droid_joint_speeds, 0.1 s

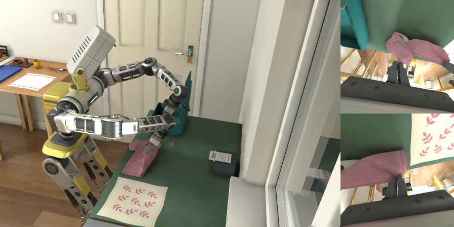R joints 102 17 -112 74 -51 95 -129, 420 -79 153, -49 0 -87, 0 -100 0, 5. L joints 110 20 -113 70 132 -102 45, 443 118 217, -46 0 -89, 0 -100 0, 4. Torso joints 371. Base. Camera 783 -1314 1124, -17 84 -51, 97 23 5

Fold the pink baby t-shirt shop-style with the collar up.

[-0.14, -0.10, -0.03, -0.29, -0.18, -0.09, -0.18, 0.94, -0.19, -0.14, -0.02, -0.39, -0.21, 0.08, -0.22, 0.94, 0.000, 0.000, 0.000, 0.00]
